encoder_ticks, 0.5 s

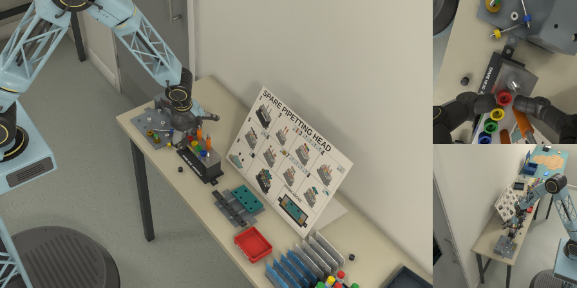R joints 21 32 1 121 18 21 -58, 620 -174 99, 16 7 -98, 92 35 17, 23, tips 0 -24 158, 30 111 167, 0 22 161, -30 114 165. Torso joints 518. Base. Camera -86 -1351 1509, 39 57 -72, 82 -57 0
2289,2410,2057,3420,2253,2291,1391,23,0,-24,158,30,111,167,0,22,161,-30,114,165,518,0,0,2048

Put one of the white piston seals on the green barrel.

2259,2359,2064,3431,2202,2340,1365,24,0,-25,158,30,124,157,0,22,161,-30,125,157,518,0,0,2048
